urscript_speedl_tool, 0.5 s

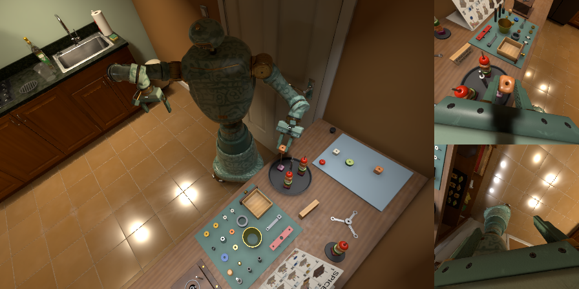R -424 700 756, 0 100 0, -99 0 16, 110. L 149 907 599, -40 71 -57, -82 0 57, 30. Base. Camera 1980, -15 80 58, 98 19 0

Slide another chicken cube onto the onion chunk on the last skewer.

speedl(in_tool([0.000, 0.000, 0.000, 0.00, 0.00, 0.00]), a=5) # right
rq_move(0) # right
speedl(in_tool([-0.109, -0.001, 0.112, 0.00, 0.00, 0.00]), a=5) # left
rq_move(188) # left
set_base([0.000, 0.000, 0.000])
